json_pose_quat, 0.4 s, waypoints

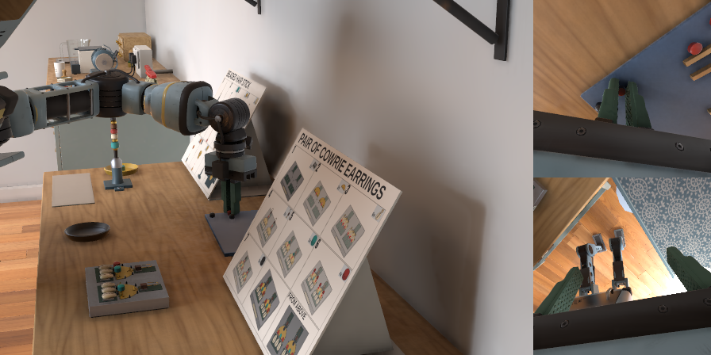R 289 -198 252, 0 0 -100, 0 -100 0, 110. L 491 518 24, 0 0 -100, 92 -39 0, 11. Base. Camera 982 -1059 530, -24 94 -26, 97 25 -2
{"right": {"position": [0.289, -0.198, 0.252], "rotation": [0.000, 1.000, 0.000, 0.000], "gripper": 0.110}, "left": {"position": [0.491, 0.518, 0.024], "rotation": [0.001, -0.832, -0.554, 0.002], "gripper": 0.011}, "base": [0.000, 0.000, 0.000]}

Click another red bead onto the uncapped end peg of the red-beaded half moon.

{"right": {"position": [0.290, -0.198, 0.252]}, "left": {"position": [0.489, 0.507, 0.048], "rotation": [0.000, -0.835, -0.551, 0.002], "gripper": 0.000}}
